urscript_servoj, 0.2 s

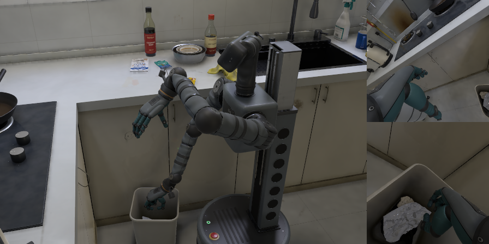R joints 26 22 -88 41 -23 -28 120, 396 -207 207, 1 1 -100, 98 -21 1, 9, tips 18 29 106, 19 62 108, 6 44 67, -10 41 60, -22 40 54. L joints 121 22 -85 105 -96 100 -88, 424 25 835, 0 0 -100, -98 -20 0, 96, tips 15 12 123, 21 -106 124, 4 -106 125, -13 -107 122, -28 -104 102. Torso joints 413. Camera 581 1181 1543, -20 -84 -51, -97 24 0
servoj([0.4560, 0.3795, -1.5394, 0.7196, -0.3933, -0.4911, 2.0863]) # right
rq_move(231) # right
set_thumb([0.018, 0.029, 0.106]) # right
set_index([0.019, 0.062, 0.108]) # right
set_middle([0.006, 0.044, 0.067]) # right
set_ring([-0.010, 0.041, 0.060]) # right
set_little([-0.022, 0.040, 0.054]) # right
servoj([2.1080, 0.3889, -1.4918, 1.8293, -1.6686, 1.7533, -1.5424]) # left
rq_move(0) # left
set_thumb([0.015, 0.012, 0.123]) # left
set_index([0.021, -0.106, 0.124]) # left
set_middle([0.004, -0.106, 0.125]) # left
set_ring([-0.013, -0.107, 0.122]) # left
set_little([-0.028, -0.104, 0.102]) # left
set_torso([0.413])

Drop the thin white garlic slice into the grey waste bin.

servoj([0.4609, 0.4060, -1.5415, 0.7725, -0.3661, -0.5148, 2.0589]) # right
rq_move(183) # right
set_thumb([0.016, 0.017, 0.107]) # right
set_index([0.016, 0.077, 0.108]) # right
set_middle([0.006, 0.044, 0.073]) # right
set_ring([-0.010, 0.041, 0.061]) # right
set_little([-0.022, 0.039, 0.057]) # right
